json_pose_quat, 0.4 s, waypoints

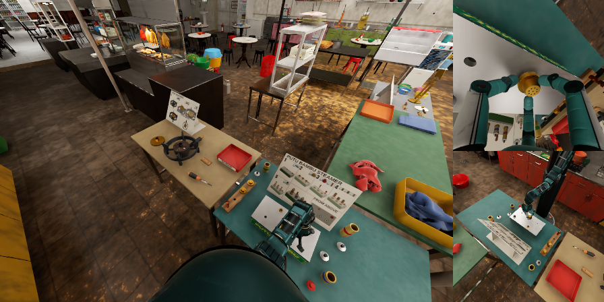R 387 -285 120, 19 25 -95, 58 75 31, 41, tips 0 -29 152, 25 14 152, -25 15 152. Base. Camera 110 5 971, 69 4 -72, 6 -100 0
{"arm": {"position": [0.387, -0.285, 0.120], "rotation": [0.052, 0.317, 0.935, 0.151], "gripper": 0.041, "thumb": [0.000, -0.029, 0.152], "index": [0.025, 0.014, 0.152], "middle": [-0.025, 0.015, 0.152]}, "base": [0.000, 0.000, 0.000]}

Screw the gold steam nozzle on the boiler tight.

{"arm": {"position": [0.394, -0.286, 0.120], "rotation": [-0.019, -0.116, 0.981, 0.157], "gripper": 0.042, "thumb": [0.000, -0.030, 0.152], "index": [0.024, 0.013, 0.152], "middle": [-0.026, 0.015, 0.152]}}
